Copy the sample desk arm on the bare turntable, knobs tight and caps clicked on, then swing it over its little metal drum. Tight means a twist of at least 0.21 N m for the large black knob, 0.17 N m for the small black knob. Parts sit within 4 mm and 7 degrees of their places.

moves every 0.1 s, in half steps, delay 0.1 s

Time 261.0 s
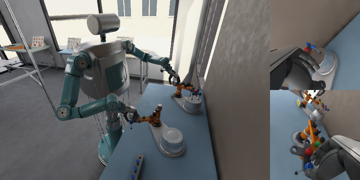C532 R489661412502600499593499537023t515527624i521567625m504564625e397630397 L585652514500600500407500537031t515476624i522430626m504430625e524611586

R500482500
hold
hold
R500500500
R499498496500502500500t500498500i500503500m501502500
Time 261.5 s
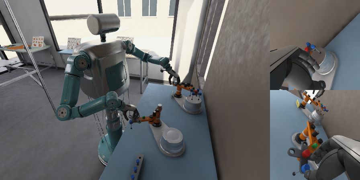C532 R489658412502600499593499537029t515525624i521568626m504569625e398629396 L585652514500600500407500537031t515476624i522430626m504430625e524611586

R503492476500510500500t500495500i500506500m501505500
R509488453500518500500t500495500
R515488427501528502500m500503500
R520494409501536502500
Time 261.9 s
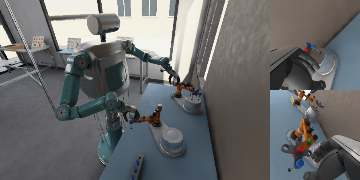C532 R490656406502600499596499529038t515521624i521574626m504574625e398628395 L585652514500600500407500537031t515476624i522430626m504430625e524611586

R520508402500538500500
R520524404500538500500
R517540408500536500500
R516552414500534500500
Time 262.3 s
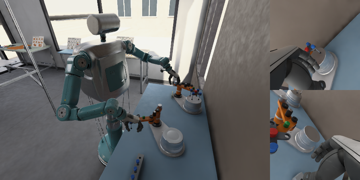C532 R494659385501600500600499501039t515520624i521574626m504574625e400627393 L585652514500600500407500537031t515476624i522430626m504430625e524611586

R515562419500532500500
R515568427500530500500
R514574432500528500500
R513576438497524499500
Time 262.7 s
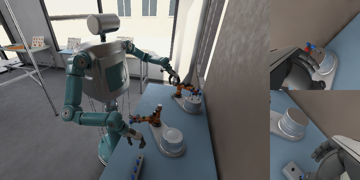C532 R497672369500600501598500479039t515520624i521574626m504574625e405629395 L585652514500600500407500537031t515476624i522430626m504430625e524611586

R510568454497518499500
R506554474497510499500
R503530491
R501510497
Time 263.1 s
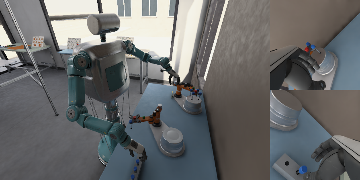C532 R499684360500600501595500468040t515520624i521574626m504574625e411631397 L585652514500600500407500537031t515476624i522430626m504430625e524611586

R500502500500500500500
hold
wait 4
R501498502
hold
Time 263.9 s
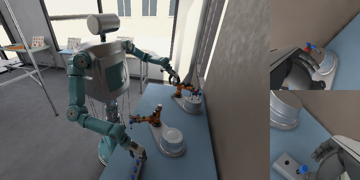C532 R499686360500600500595500468040t515520624i521574626m504574625e411631397 L585652514500600500407500537031t515476624i522430626m504430625e524611586

hold
hold
R500514500t500506500i500494500m500495500
R500526500
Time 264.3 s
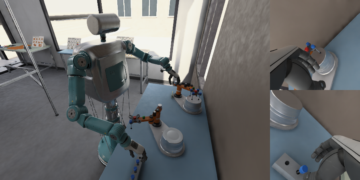C532 R499686360500600500595500468039t515520624i521574626m504574625e411631397 L585652514500600500407500537031t515476624i522430626m504430625e524611586

R500534500500502500500t500506500i500493500m500495500
R502534499t500505500i500493500m500495500
R500530500t500504500i500493500m500495500
R500520500t500504500i500493500m500495500
